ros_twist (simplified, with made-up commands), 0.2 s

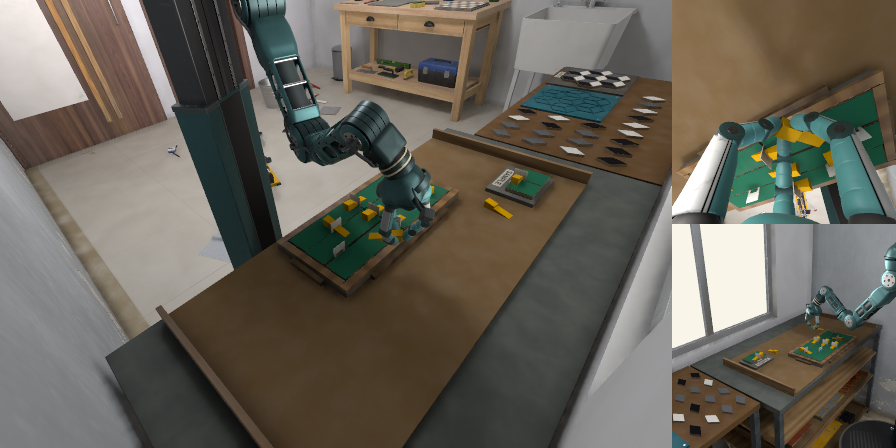R 468 -311 91, -1 1 -100, -100 -5 1, 15, tips 0 -12 152, 16 9 151, -15 9 152. Base. Camera 521 -842 563, -26 72 -64, 96 28 -7

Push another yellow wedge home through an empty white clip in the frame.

twist: {linear: {x: -0.165, y: -0.179, z: -0.029}, angular: {x: -0.04, y: -0.01, z: -1.24}}
gripper: {position: 0.001}
thumb: {thumb_x: 0.000, thumb_y: 0.000, thumb_z: 0.000}
index: {index_x: 0.000, index_y: 0.000, index_z: 0.000}
middle: {middle_x: 0.000, middle_y: 0.000, middle_z: 0.000}
cmd_vel: {linear: {x: 0.000, y: 0.000}, angular: {z: 0.00}}
